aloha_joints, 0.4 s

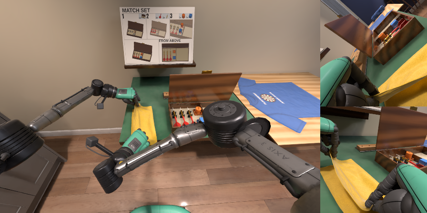R joints 78 -5 -112 100 20 -115 160, 405 105 55, 56 16 -81, 65 -69 31, 0, tips 5 47 123, 18 44 123, 6 45 63, -10 43 56, -22 42 51. L joints 65 34 -63 55 126 -62 -93, 608 125 59, 19 -38 -90, -4 92 -40, 0, tips 9 -40 124, 18 -46 124, 6 -45 63, -10 -43 56, -22 -42 51. Torso joints 274. Base. Head 0 39. Camera 126 1 512, 72 -1 -69, -1 -100 0
[1.128, 0.592, -1.103, 0.954, 2.198, -1.078, -1.626, 0.00, 0.009, -0.040, 0.124, 0.018, -0.046, 0.124, 0.006, -0.045, 0.063, -0.010, -0.043, 0.056, -0.022, -0.042, 0.051, 1.356, -0.093, -1.959, 1.737, 0.348, -2.004, 2.791, 0.00, 0.005, 0.047, 0.123, 0.018, 0.044, 0.123, 0.006, 0.045, 0.063, -0.010, 0.043, 0.056, -0.022, 0.042, 0.051, 0.274, 0.000, 0.000, 0.000, -0.006, 0.674]

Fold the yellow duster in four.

[1.064, 0.541, -1.031, 0.786, 2.278, -1.159, -1.804, 0.00, 0.018, -0.064, 0.115, 0.022, -0.026, 0.114, 0.006, -0.045, 0.063, -0.010, -0.044, 0.056, -0.021, -0.042, 0.050, 1.255, -0.175, -1.972, 1.574, 0.278, -2.005, 2.700, 0.00, 0.018, 0.068, 0.115, 0.021, 0.027, 0.114, 0.006, 0.044, 0.063, -0.010, 0.043, 0.056, -0.021, 0.041, 0.051, 0.274, 0.000, 0.000, 0.000, -0.007, 0.674]
